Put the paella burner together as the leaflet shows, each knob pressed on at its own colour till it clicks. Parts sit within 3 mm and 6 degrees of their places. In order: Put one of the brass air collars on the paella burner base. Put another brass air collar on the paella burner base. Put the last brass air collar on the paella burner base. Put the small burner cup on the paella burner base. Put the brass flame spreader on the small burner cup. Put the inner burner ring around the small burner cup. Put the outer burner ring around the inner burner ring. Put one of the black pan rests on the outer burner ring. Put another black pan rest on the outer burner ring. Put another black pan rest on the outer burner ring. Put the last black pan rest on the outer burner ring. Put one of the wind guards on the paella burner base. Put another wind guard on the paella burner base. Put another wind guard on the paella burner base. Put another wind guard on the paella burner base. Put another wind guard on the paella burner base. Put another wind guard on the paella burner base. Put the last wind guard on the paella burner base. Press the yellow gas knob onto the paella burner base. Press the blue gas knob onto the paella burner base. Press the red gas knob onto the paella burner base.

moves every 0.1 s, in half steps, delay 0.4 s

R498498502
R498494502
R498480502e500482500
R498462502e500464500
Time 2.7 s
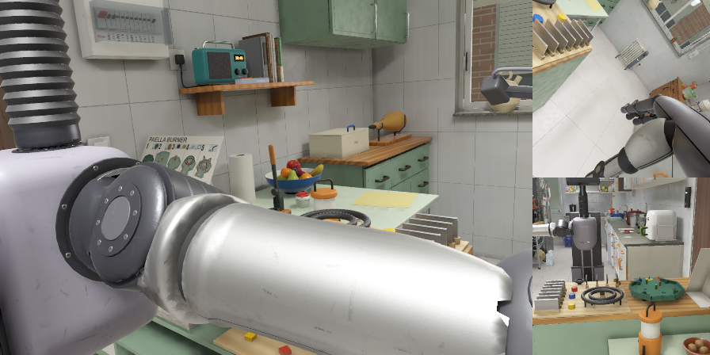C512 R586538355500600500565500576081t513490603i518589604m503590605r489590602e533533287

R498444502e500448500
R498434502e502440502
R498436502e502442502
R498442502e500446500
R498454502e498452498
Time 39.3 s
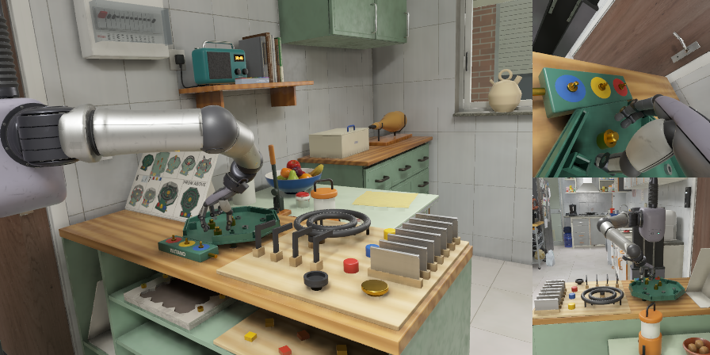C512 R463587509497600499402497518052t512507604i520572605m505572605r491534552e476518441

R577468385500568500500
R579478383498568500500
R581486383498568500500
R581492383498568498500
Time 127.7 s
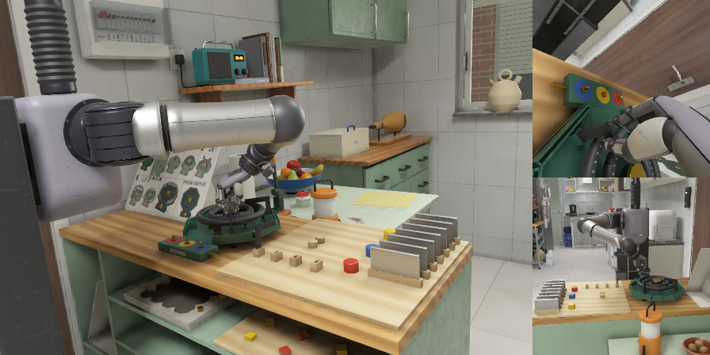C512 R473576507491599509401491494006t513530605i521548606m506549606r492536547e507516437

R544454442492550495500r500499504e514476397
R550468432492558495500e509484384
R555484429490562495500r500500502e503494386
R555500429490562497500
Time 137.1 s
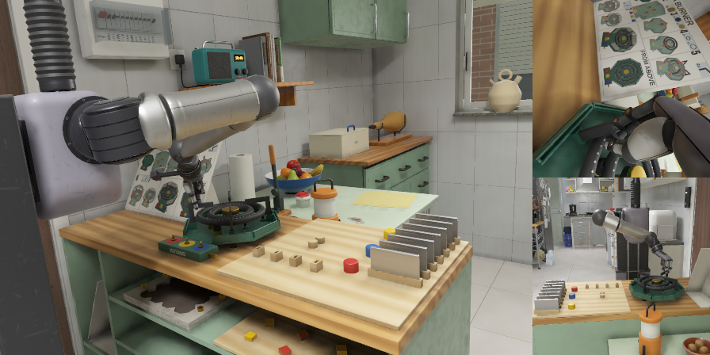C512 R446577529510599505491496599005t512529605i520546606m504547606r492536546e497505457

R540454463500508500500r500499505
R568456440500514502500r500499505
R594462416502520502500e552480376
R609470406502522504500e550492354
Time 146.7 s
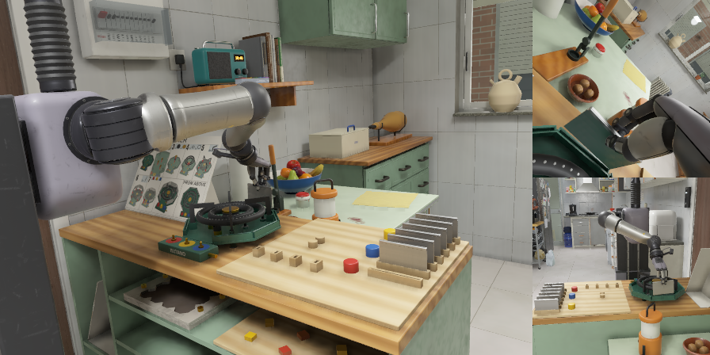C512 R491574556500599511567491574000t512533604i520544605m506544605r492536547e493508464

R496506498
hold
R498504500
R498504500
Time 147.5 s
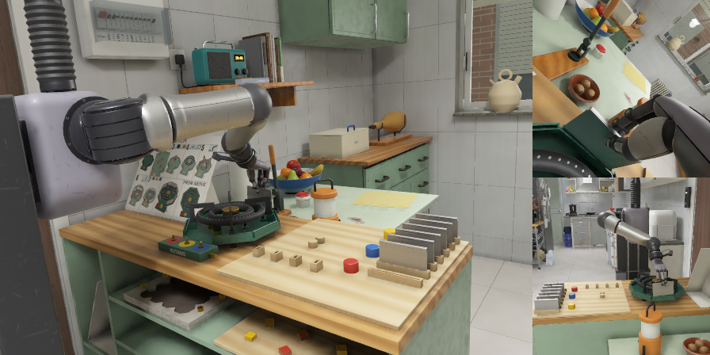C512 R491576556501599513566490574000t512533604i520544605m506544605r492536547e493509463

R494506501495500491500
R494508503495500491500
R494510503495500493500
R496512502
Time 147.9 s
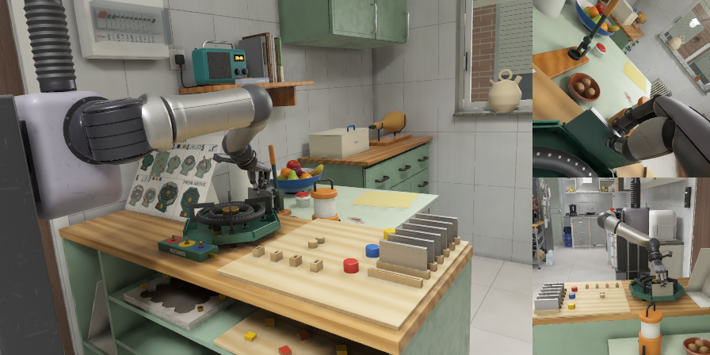C512 R492577555501599513566490574000t512533604i520544605m506544605r492536547e493509463

R496512500496500498500
R496510500498500498500
R496508500
R498504500
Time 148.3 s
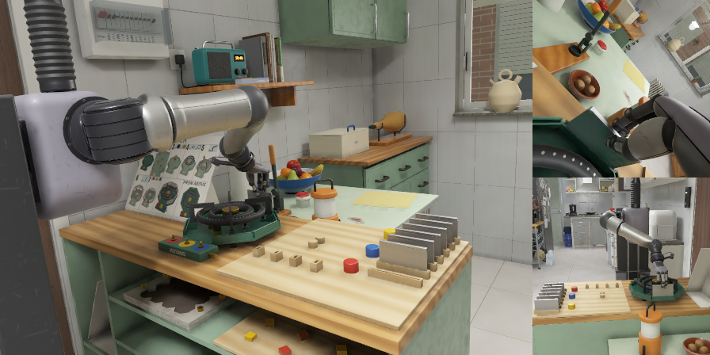C512 R491579556505599510566489575000t513533604i520544605m506544605r492536547e491510465

hold
hold
Rt501509497i499495498m499496498
R498500498t500499500i500499500m500499500
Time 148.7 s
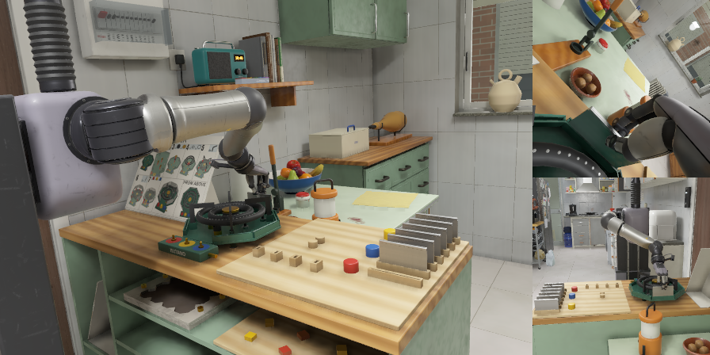C512 R491580556507599509565489575000t513533604i519544605m506544605r492536547e490510466

Rt500498500i500502500m500501500
R498498500t500498500i500503500m500503500
R500492500t500497500i500504500m500504500
R498484500t500493500i500509500m500509500r500499502
R501470494t500494500r500499504
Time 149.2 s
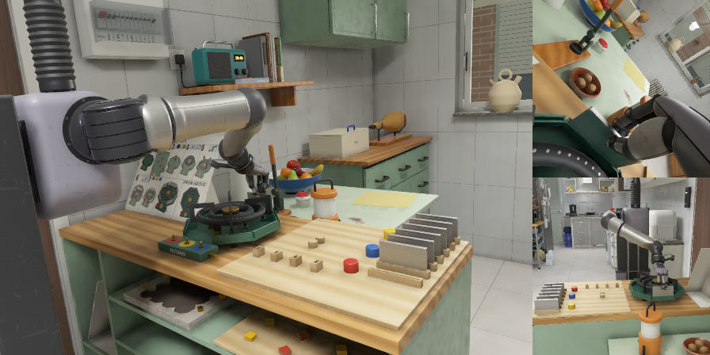C512 R491580556507599509565489575000t513533604i520544605m506544605r492536547e490510466

R505458484m499505500r500500505
R524454458r500499505e534472457
R543456428r500499505e553470427
R562462399
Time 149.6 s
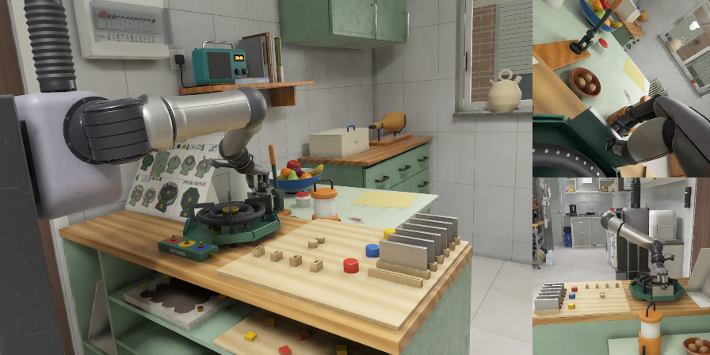C512 R491580556506599509565489575008t512528604i520549605m506549605r492536547e490510466

R571468382
R574476374
R574482372
R574488370498500502500e537492365
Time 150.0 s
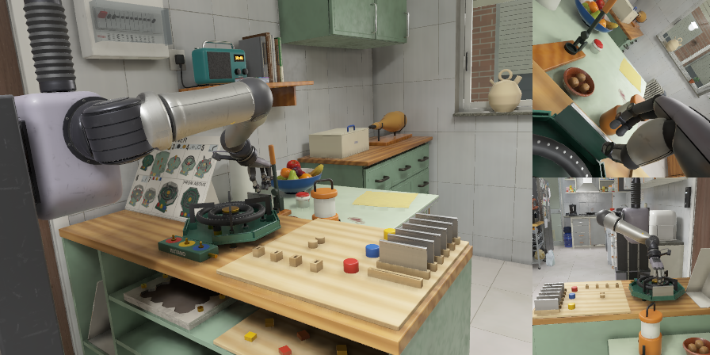C512 R494573551507599509565489575017t512525604i520554605m506554605r492534553e495505460

R574492370e527502362
R576496370e517512359
R576496372
R576498372498500500500
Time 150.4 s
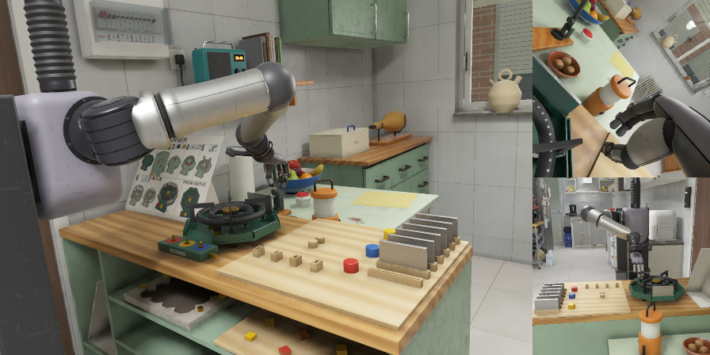C512 R507569530507599509565489575017t512524604i520554605m506554605r492534555e505500440

R574498372
R574500374498498500500
R572502378
R569504384
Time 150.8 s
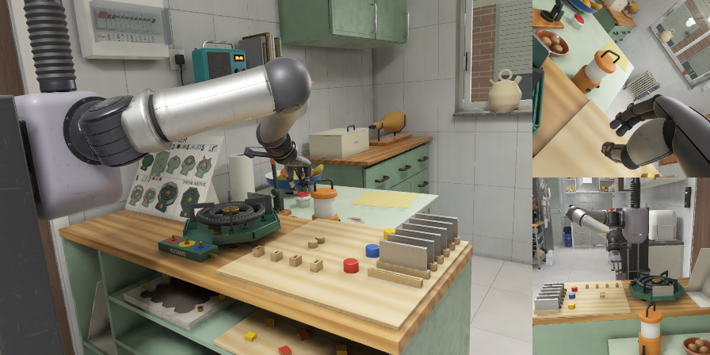C512 R521568509506599508565490575017t512524604i520554605m506554605r492534555e509501416

R566506390498500500500
R564506393
R562510395
R560512397
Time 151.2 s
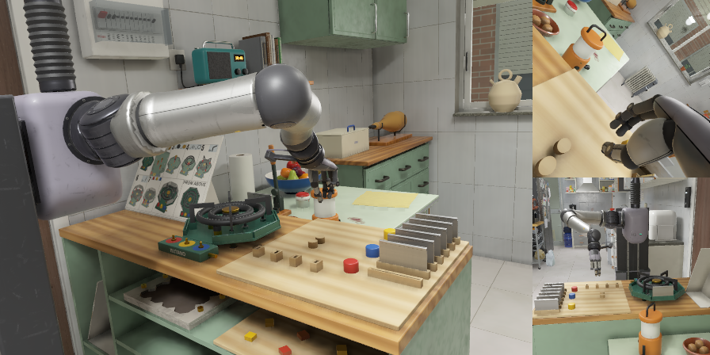C512 R534568487506600508565490576017t512524604i520554605m506554605r492534555e506506394

R560516399498500500500
R559520403
R554526411
R543530428
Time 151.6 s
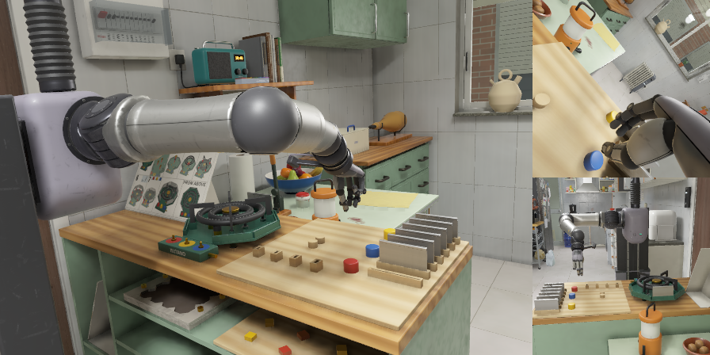C512 R546569469506600507565491576017t512524604i520554605m506554605r492534555e499513380

R531530447
R517522469
hold
hold
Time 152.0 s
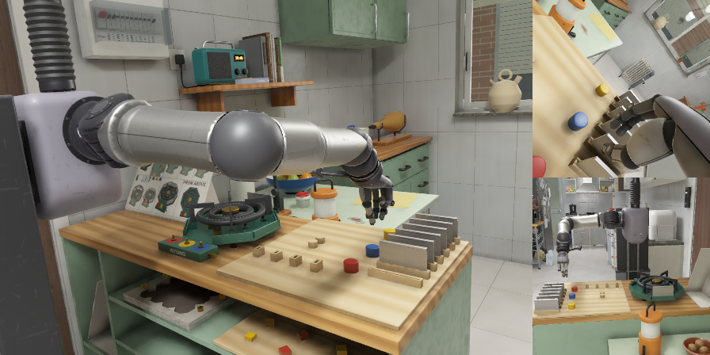C512 R556572452506600507565491576017t512524604i520554605m506554605r492534555e494519373

hold
hold
hold
hold
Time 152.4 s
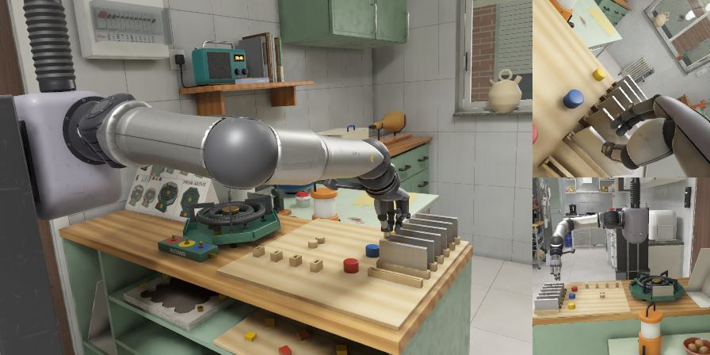C512 R560576445506600507565491576017t512524604i520554605m506554605r492534555e493521371

R498498504
R497500506
hold
hold
R498498502
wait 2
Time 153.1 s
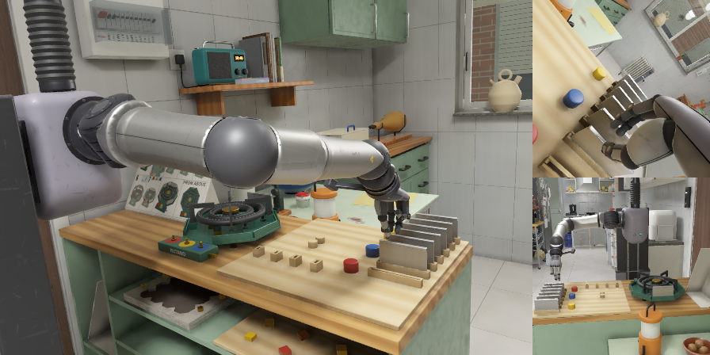C512 R560577445506600507565491576017t512524604i520554605m506554605r492534555e493520372

R500504502
R500514504
R500524504
R500530504
R498530502
R498526500
R498516500
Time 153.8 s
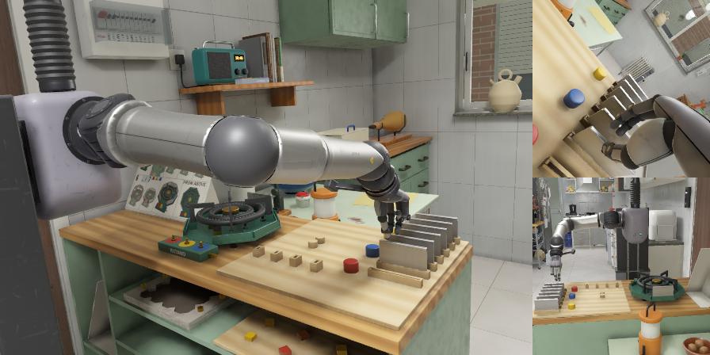C512 R560578446506600507565491576017t512524604i520554605m506554605r492534555e493520372

hold
hold
hold
Rt500503500i500496500m500496500
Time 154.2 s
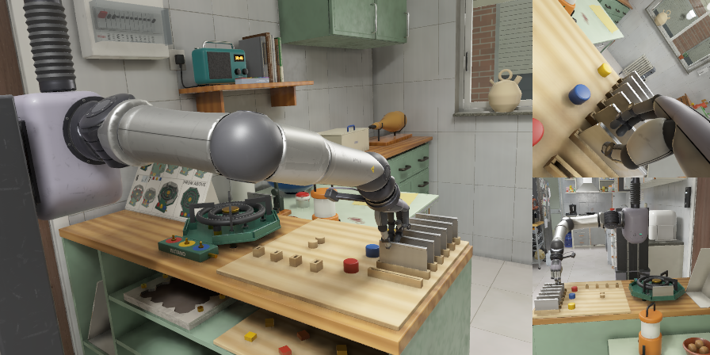C512 R560583446506600507565491576017t512524604i520554605m506554605r492534555e494519373

Rt500504500i500495500
Ri500495500m500496500
Rt500503500i500494500m500495500
Rt500503500i500495500
Rt500503500i500494500m500495500
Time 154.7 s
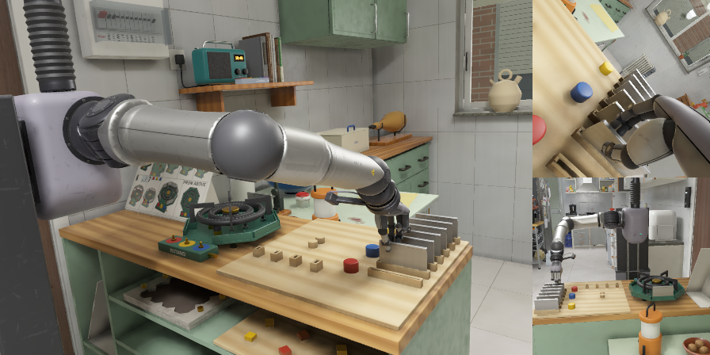C512 R560584446506600507565491576016t512525604i520554605m506553605r492534555e495519374

Rt500503500i500495499m500495500
Rm500495500
Rt501506498i499496498m499498498
Rt502514495i498494498m499496497r500500498
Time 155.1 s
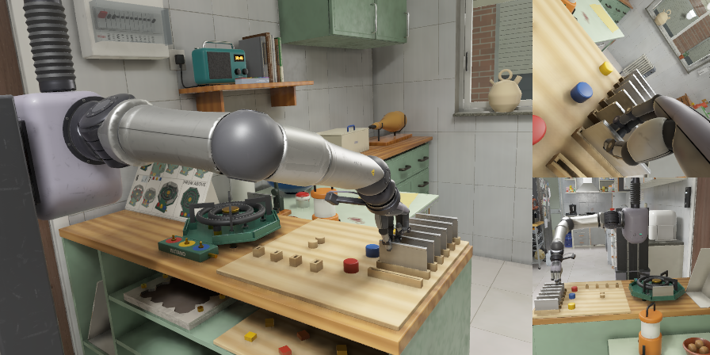C512 R560584446506600507565491576005t513529604i520547606m506547605r492534555e495519373

R498494502t502520491i498492496m499494495
R498478502t502518492r500500497
R498460504500502500500t502517493i497490496m500492496
R491446513498504500500i497490496r500500498
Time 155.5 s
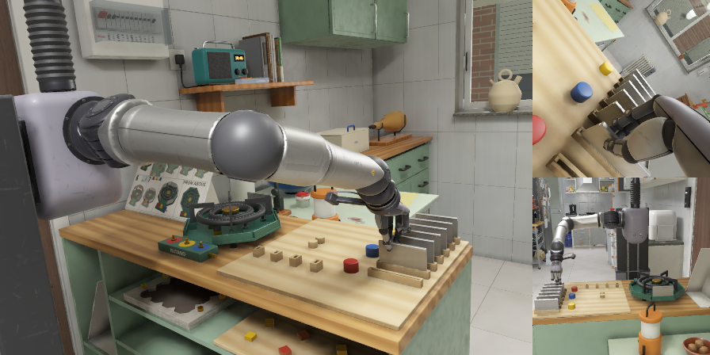C512 R560584446506600507565491576001t513530605i520543605m505543605r492534555e495519373

R483442527498506500500r500500498
R474448542498510500500r500500498
R469458553498512498500
R464466561498514498500r500500498
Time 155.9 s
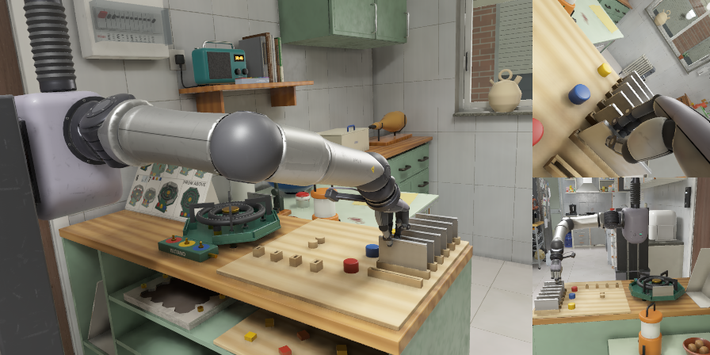C512 R560581446506600507565491576000t513533603i520543605m505544604r492534552e494519373

R460472565498514498500
R458476568500516498500
R457480570500516498500r500501499
R455484574498518498500
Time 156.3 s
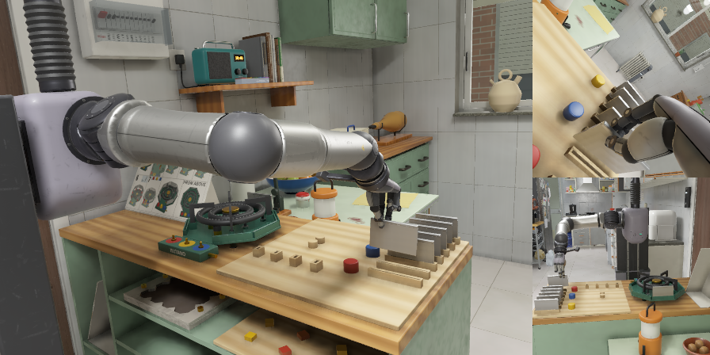C512 R557573451506600505569492572000t513533603i521542605m507544605r492534550e494519373

R453486578498518500500
R450486582498520500500
R448488586498520498500t503517493r500501499e535460578
R443488593498522498500
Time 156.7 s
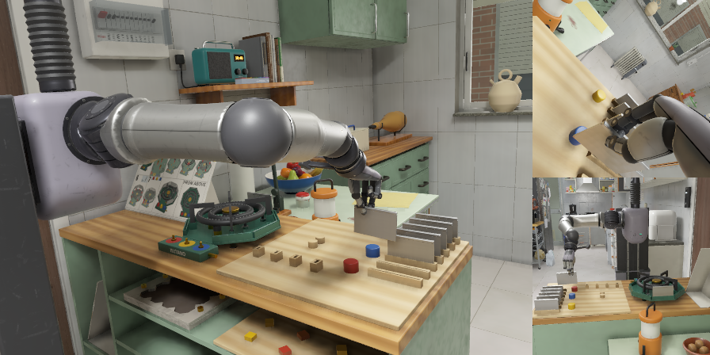C512 R550569462508600504575491566000t513533603i521542605m507544605r492534548e498515378

R438492603498524498500
R431494614498526498500
R426496624496528498500
R422500629496530498500
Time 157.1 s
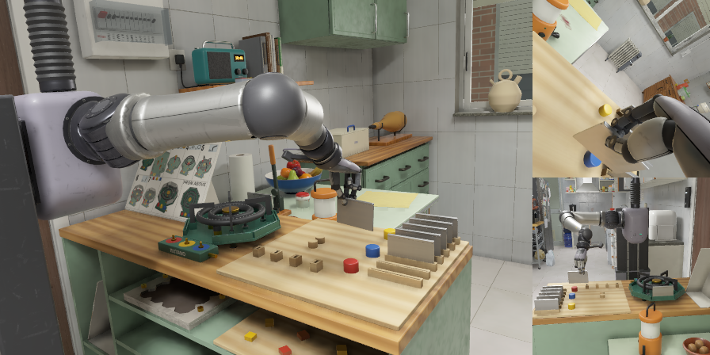C512 R543567475509600502582492557000t513533603i521542605m507544605r492535548e504507389

R419500633496532498500e486484677
R417504633496532498500e470502674
R417506633496532498500
R420510631496530498500
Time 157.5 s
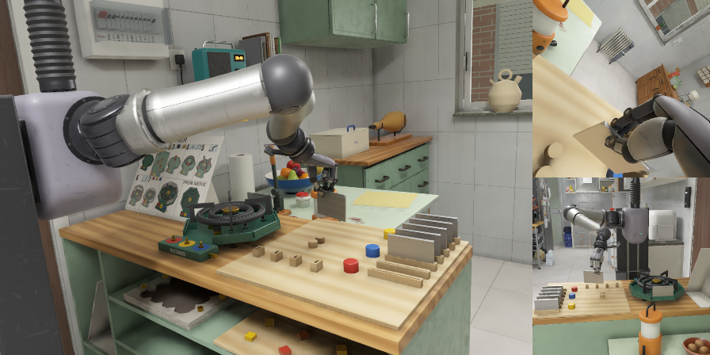C512 R532566493510599499589492545000t513533603i521542605m507544605r492536547e509500411

R422512625498530500500
R427516612498526500500
R437520595498522500500e422546607
R454526568498516498500
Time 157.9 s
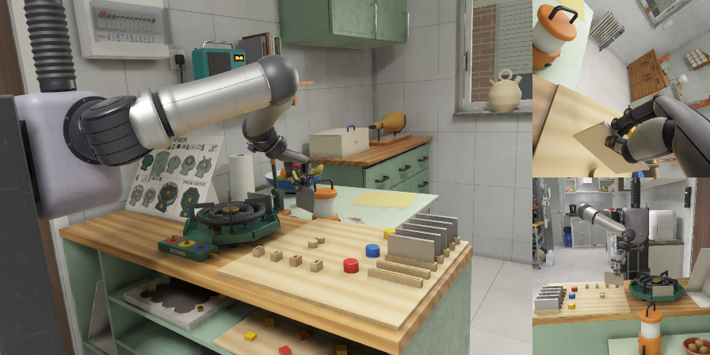C512 R519567516511599494596491527000t513533603i521542605m507544605r492536547e504498441

R470530541t503517493i497492496m497491495
R484524519
R493512507502502500500
hold
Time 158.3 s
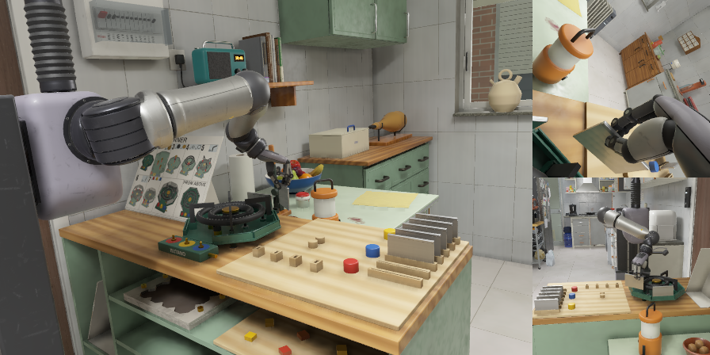C512 R507569535509599490599492512000t513533603i521542605m507544605r492536547e491503465

hold
hold
hold
hold
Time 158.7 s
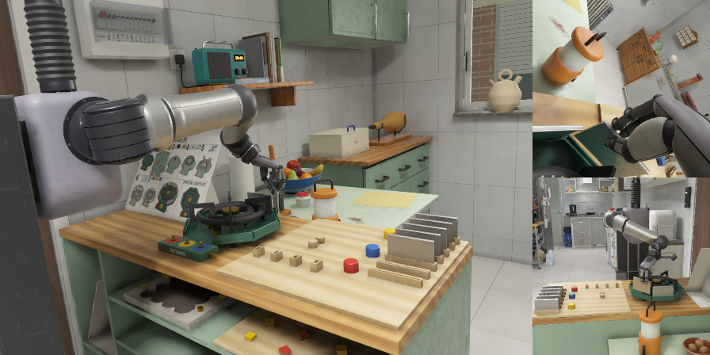C512 R503574541509599490599491507000t513533603i521543605m503543605r492536547e485509471

R500498496
hold
R498496496
R498496498t502517493i497490496
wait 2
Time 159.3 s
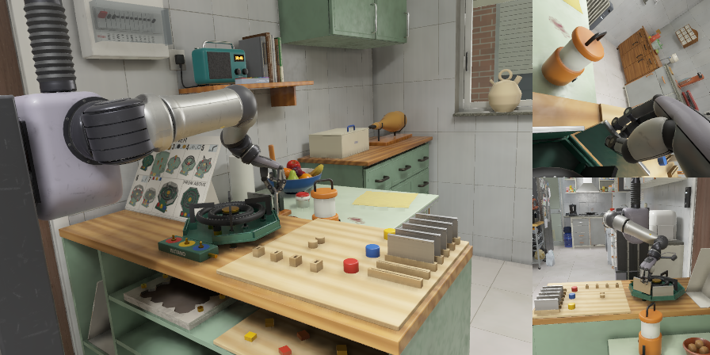C512 R503574541509599490599492507000t513533603i521543605m503543605r492536547e485509471

hold
R494502499498498498500
R490504499498498496500
R488506499498498496500
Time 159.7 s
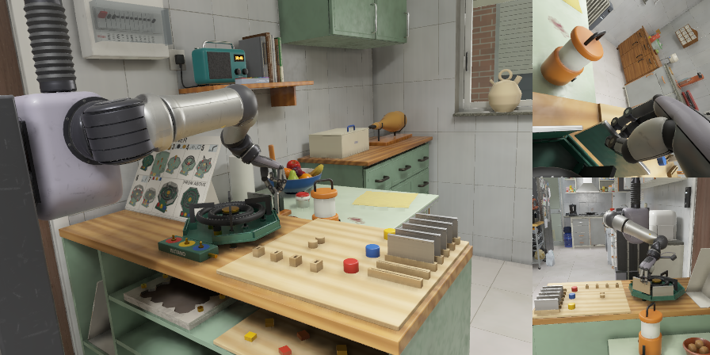C512 R504574540509599490599492507000t513532604i521542605m503543605r492536547e485508471

R488506499498498496500
R492506499
R494504497
R496504498i495490495
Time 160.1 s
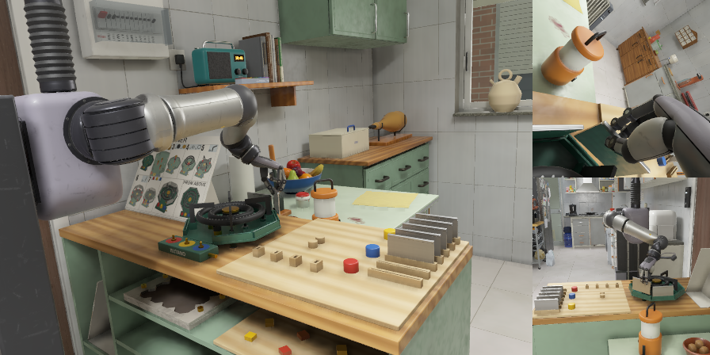C512 R503574540510599490599491508000t513532604i522542605m503543605r492536547e485509471

R498504500
R498504500
R498504502
R498504502t502517493i499490496
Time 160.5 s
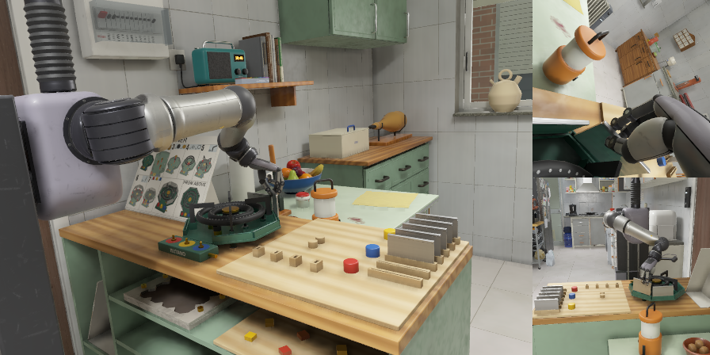C512 R502576540512599489599489509000t513532604i522542605m503543605r492536547e484509472

R498504504
R498504500504500500500
R498504498508500501500
R499506494510500501500
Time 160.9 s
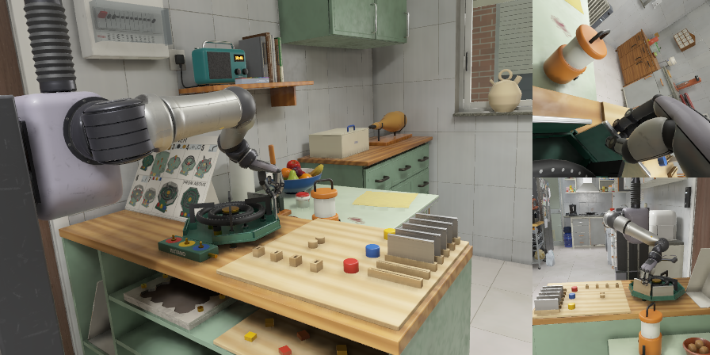C512 R502577540512599489599489509000t512533603i518543605m503543604r492536547e484510472

R499506494510500499500
R499510494
R499512494504500500500
R498496496500500500500t501517493i497489495
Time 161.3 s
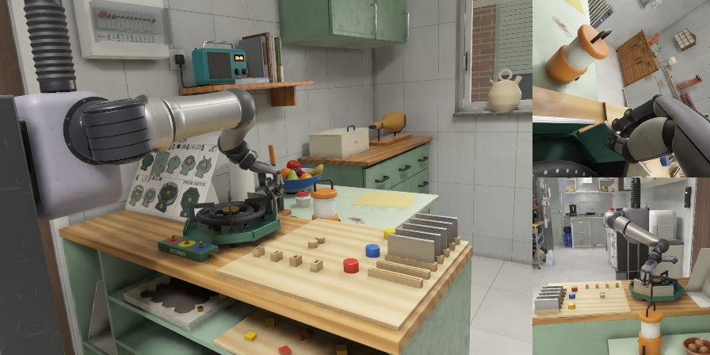C512 R502578541512599491599489508000t512532604i520543605m503543604r492536547e484510472

hold
hold
hold
hold
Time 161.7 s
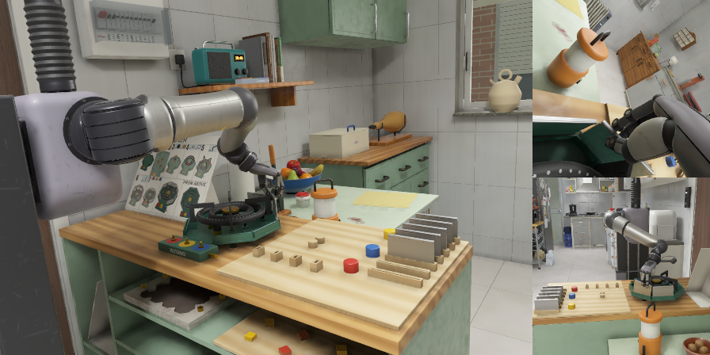C512 R502579541512599495599489508000t513532604i520543605m503543604r492536547e486510471

hold
R498492496502500500500
R499486494t500517493
R500480496
